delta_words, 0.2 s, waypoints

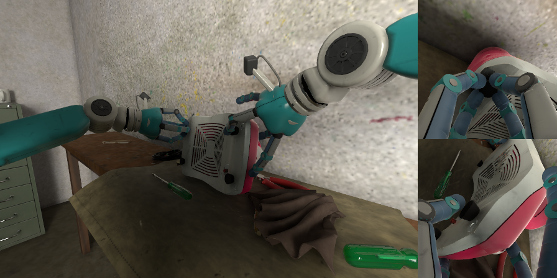R 73 74 399, -47 54 70, 88 20 43, 65, tips 0 -40 123, 76 0 122, 0 38 123, -80 0 120. L -71 91 577, 84 22 49, 21 -97 6, 14, tips 0 13 123, 11 0 122, 0 -15 123, -17 0 122. Head 44 12. Camera 234, 0 21 98, 100 0 0

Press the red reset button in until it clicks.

R left 1 tipaway 1 open 28t500487500i515500491m500514500r485500489 L right 1 down 1 tipaway 0 close 14t500484491i480500487m500522487r520500489 E500500
